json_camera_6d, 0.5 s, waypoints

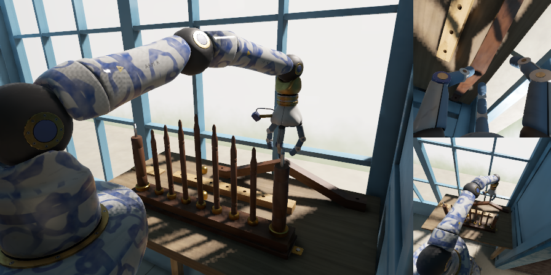R 240 43 864, 4 94 34, 52 -31 79, 58, tips 0 -25 147, 55 31 147, -20 11 147. Base. Camera 473, -4 -94 -34
{"arm": {"position": [0.240, 0.043, 0.864], "rotation": [-0.851, -0.147, 0.504, 0.523, -0.309, 0.794], "gripper": 0.058, "thumb": [0.000, -0.025, 0.147], "index": [0.055, 0.031, 0.147], "middle": [-0.020, 0.011, 0.147]}, "base": [0.000, 0.000, 0.000]}

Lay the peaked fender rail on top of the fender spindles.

{"arm": {"position": [0.239, 0.044, 0.865], "rotation": [-0.851, -0.147, 0.505, 0.524, -0.310, 0.793], "gripper": 0.061, "thumb": [0.000, -0.040, 0.147], "index": [0.034, 0.019, 0.147], "middle": [-0.034, 0.019, 0.147]}, "base": [0.000, 0.000, 0.000]}
